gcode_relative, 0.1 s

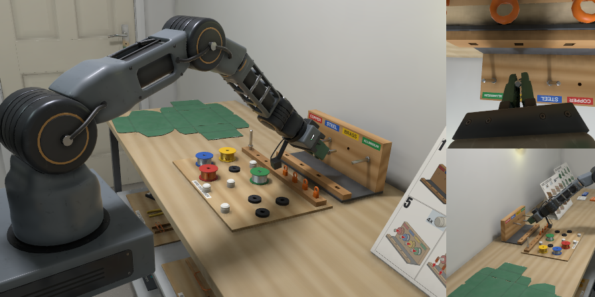R 762 76 896, 74 -21 -64, 12 98 -18, 8. Base. Camera -59 -633 1314, 53 76 -37, 82 -57 2

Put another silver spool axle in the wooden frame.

G91 G1 X6.4 Y-1.3 Z-0.6 A0.6 B-0.1 C-0.5 S0.0
